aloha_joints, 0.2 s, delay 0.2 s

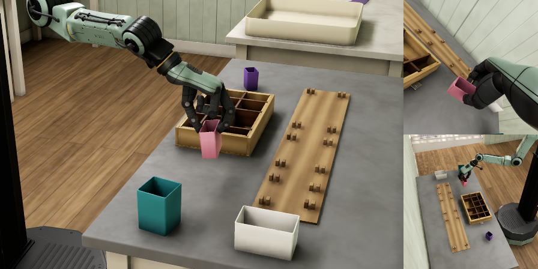R joints 30 10 85 24 -55 -43, 627 -214 133, 16 -9 -98, 98 8 16, 33, tips 20 32 148, 30 84 150, 8 84 150, -14 51 67. Torso joints 835. Base. Camera 879 -1556 748, -18 89 -42, 98 21 2
[0.519, 0.168, 1.490, 0.427, -0.955, -0.746, 0.29, 0.020, 0.032, 0.148, 0.030, 0.084, 0.150, 0.008, 0.084, 0.150, -0.014, 0.051, 0.067, 0.835, 0.000, 0.000, 0.000]

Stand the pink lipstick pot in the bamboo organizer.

[0.330, -0.018, 1.715, 0.261, -0.878, -0.427, 0.16, 0.021, 0.047, 0.144, 0.029, 0.075, 0.148, 0.007, 0.076, 0.147, -0.014, 0.051, 0.067, 0.835, 0.000, 0.000, 0.000]
